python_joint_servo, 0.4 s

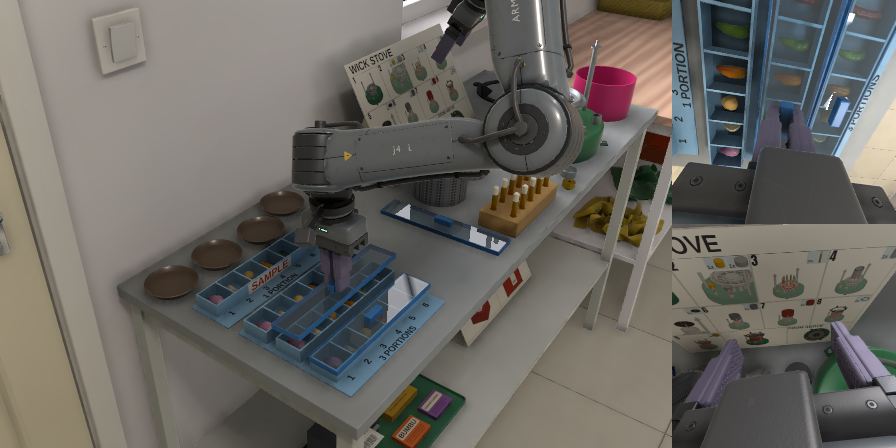R joints 5 64 -40 133 -53 -64 109, 349 -278 255, 48 -7 -87, 8 -99 12, 94. L joints -33 21 17 105 -70 -61 -28, 174 372 75, -5 -2 -100, -100 0 5, 12. Torso joints 628. Base. Camera -356 1075 739, 51 -67 -53, -80 -60 0
right.servo_j([0.092, 1.111, -0.694, 2.327, -0.920, -1.115, 1.908])
right.gripper.move(0.094)
left.servo_j([-0.584, 0.365, 0.293, 1.834, -1.215, -1.063, -0.489])
left.gripper.move(0.012)
torso.move(0.628)
base.move(0.000, 0.000, 0.000)

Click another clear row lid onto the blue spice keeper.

right.servo_j([0.092, 1.110, -0.694, 2.327, -0.921, -1.115, 1.908])
left.servo_j([-0.630, 0.377, 0.274, 1.845, -1.083, -1.018, -0.586])
left.gripper.move(0.000)
